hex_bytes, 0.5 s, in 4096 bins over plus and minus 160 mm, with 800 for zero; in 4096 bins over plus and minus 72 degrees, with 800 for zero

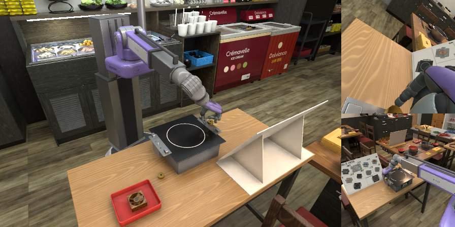R 187 553 792, -1 100 -1, 98 1 21, 18, tips 15 21 121, 15 73 123, 6 36 87, -9 31 78, -18 32 70. Base. Camera 668, 0 54 84, 100 0 0

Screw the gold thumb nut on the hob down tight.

7FA7FD8057FD7FA1BACCF800800800800800800800800800800800800800800800800800800
